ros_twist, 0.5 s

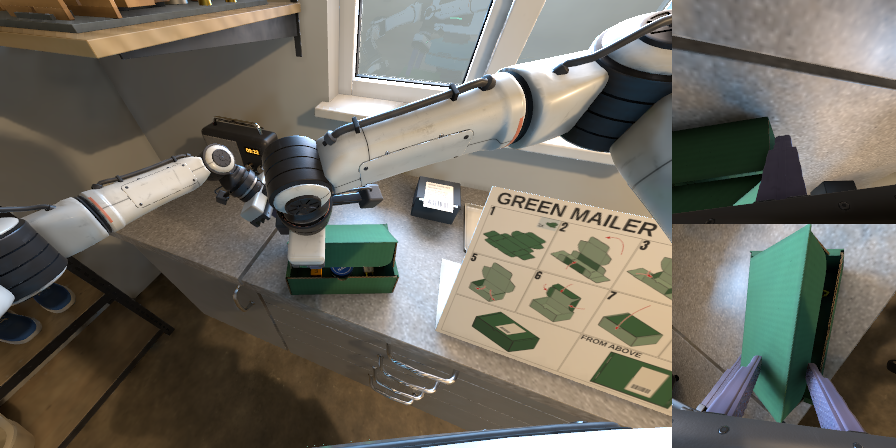R 442 10 124, 37 -2 -93, -93 7 -37, 63. L 567 44 39, -5 -62 -79, 100 -8 0, 0. Base. Head -5 47. Camera 149 -7 502, 68 -6 -73, -8 -100 0

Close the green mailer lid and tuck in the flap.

right_twist: {linear: {x: -0.014, y: 0.001, z: -0.033}, angular: {x: 0.02, y: 0.40, z: 0.01}}
right_gripper: {position: 0.063}
left_twist: {linear: {x: 0.000, y: 0.000, z: 0.000}, angular: {x: 0.00, y: 0.00, z: 0.00}}
left_gripper: {position: 0.000}
cmd_vel: {linear: {x: 0.000, y: 0.000}, angular: {z: 0.000}}
head: {pan: 0.00, tilt: 0.00}
